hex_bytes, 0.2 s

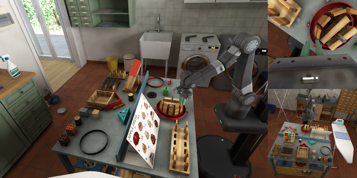R 330 785 879, 0 100 0, -52 0 86, 18. Base. Camera 979, -2 59 81, 100 4 0

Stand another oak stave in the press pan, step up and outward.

9F26337E780E7EFC72C43800800800
